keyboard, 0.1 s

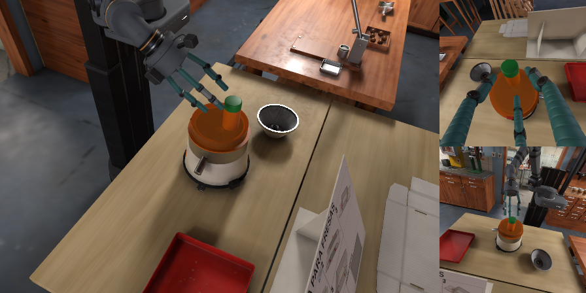R 27 559 671, 74 66 -12, 21 -39 -90, 76. Camera 835, 5 74 67, 100 -7 0

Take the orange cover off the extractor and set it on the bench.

-
